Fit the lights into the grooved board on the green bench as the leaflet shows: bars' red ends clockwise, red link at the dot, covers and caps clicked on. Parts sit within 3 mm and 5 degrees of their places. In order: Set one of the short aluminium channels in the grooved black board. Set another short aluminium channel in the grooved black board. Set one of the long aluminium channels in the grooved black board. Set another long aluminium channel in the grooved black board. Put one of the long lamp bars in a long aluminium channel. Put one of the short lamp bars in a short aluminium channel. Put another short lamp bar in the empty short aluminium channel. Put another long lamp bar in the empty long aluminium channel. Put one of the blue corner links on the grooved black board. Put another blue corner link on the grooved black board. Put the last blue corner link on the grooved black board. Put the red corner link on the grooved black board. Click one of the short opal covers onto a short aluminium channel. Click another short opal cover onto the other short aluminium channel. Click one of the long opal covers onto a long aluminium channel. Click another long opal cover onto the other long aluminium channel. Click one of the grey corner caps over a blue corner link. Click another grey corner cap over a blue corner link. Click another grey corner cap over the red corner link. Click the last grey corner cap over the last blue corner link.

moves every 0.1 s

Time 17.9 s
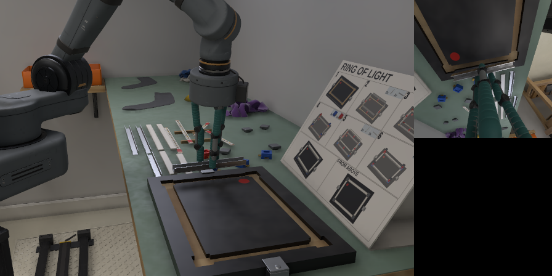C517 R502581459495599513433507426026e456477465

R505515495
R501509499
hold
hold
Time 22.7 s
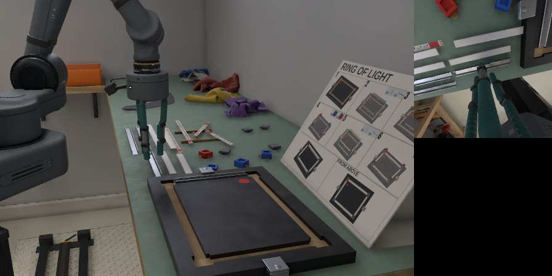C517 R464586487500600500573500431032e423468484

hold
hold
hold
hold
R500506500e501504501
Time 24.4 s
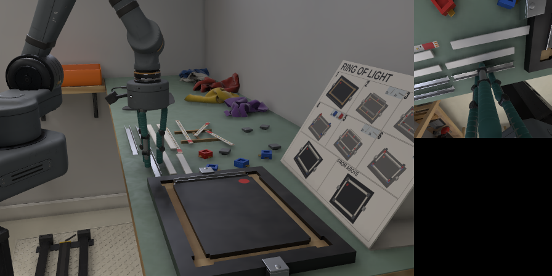C517 R464591487500600500573500432027e427471484

hold
hold
hold
R500489500
R501478499
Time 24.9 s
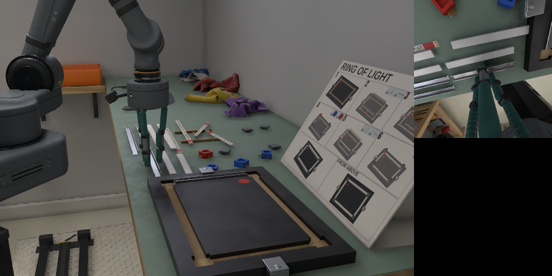C517 R464589487500600500573500432026e425470484

R504470493501503500500
R510468485501507500500
R521477472501513501500
R529489459501519502500
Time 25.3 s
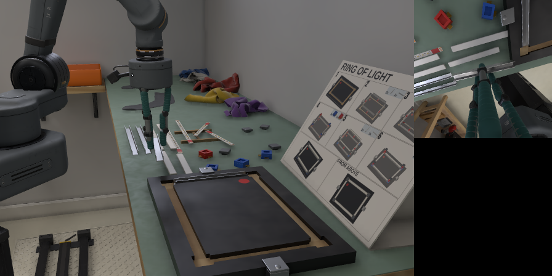C517 R469577481500600501565501424026e421467481

R534497449502523502500
R534500445502524501500
R531500444501525501500
R530500442501525501500
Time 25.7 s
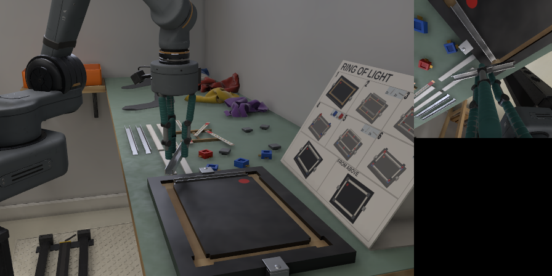C517 R484576458498600505534505406026e438470471

R529500442501525501500
R529500442501525501500
R529500442501524501500
R529500443501524501500
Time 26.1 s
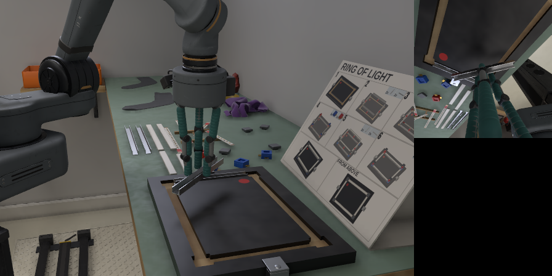C517 R497576433497600508497508400026e454475454

R530500444501524502500
R531500444501524502500
R531501444501524502500
R531501444501524501500
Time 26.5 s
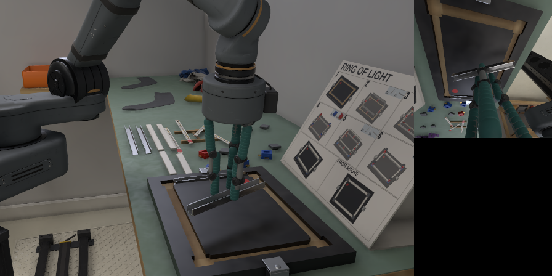C517 R511576409495599511460508409026e470484435

R529504446501523501500
R526508452500521502500
R519515465500515501500
R512519479500509500500
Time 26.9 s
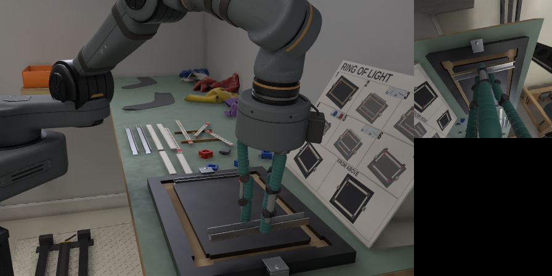C517 R522578390495599513436507424026e481495416

R506515492499505499500
R503508499
R501503501
R500501501
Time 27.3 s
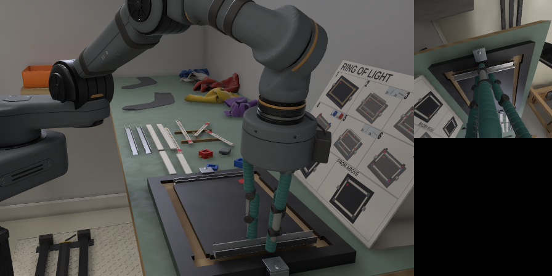C517 R524584386496599513431507428026e483498414

hold
hold
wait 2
R500501500
R499503500
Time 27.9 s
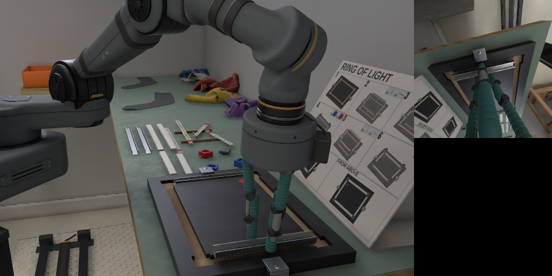C517 R524584387496599513431507428026e483498414

R498504500501499501500
R499503499
R500502498499500500500
R500502500495500499500
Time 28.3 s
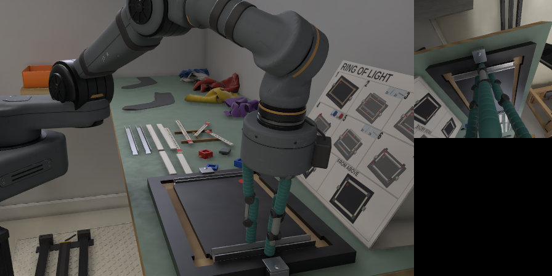C517 R524586386495599513431506427026e483499414

R500502501492500497500
R500502502491500497500e493498523
R499503502492500498500
R499503501
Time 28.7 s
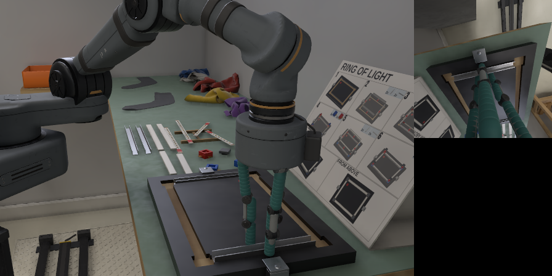C517 R524587387500600501432501427026e480498422

R500502500
hold
hold
hold
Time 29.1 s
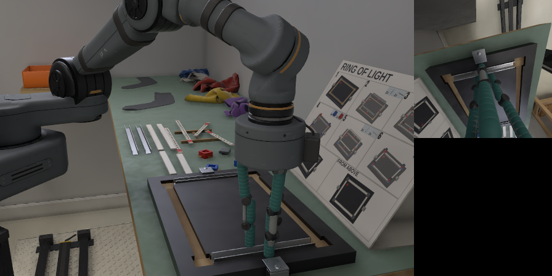C517 R524588387499600501432500427026e480498423

R500500500499500500510
hold
hold
R500500500
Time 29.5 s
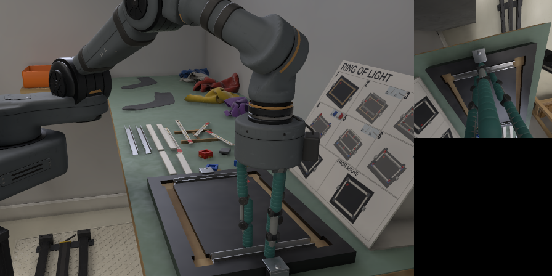C517 R524587387500600500432499427034e480498423

hold
hold
R500490500
R499479501500499500496
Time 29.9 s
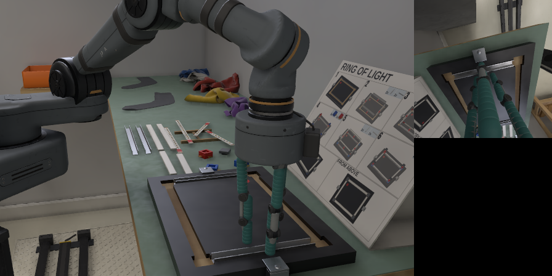C517 R524586387499600500432499427036e480497423

R496474507500498500500
R492477516501496500500
R485485531500491500500
R477493545500487501500
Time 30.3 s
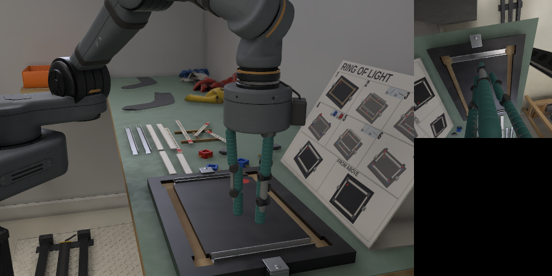C517 R518576397500600500440500420032e474489430

R472497555500485501500
R471499557500484501500
R471500557500484501500
R470500557501484501500
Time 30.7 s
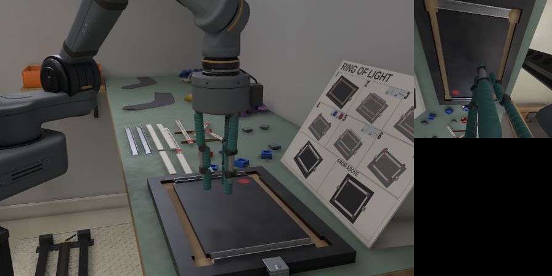C517 R505576421501600500460500408032e460480448

R469500559501483501500
R470500558500483501500
R470500558500483501500
R470500558501483501500
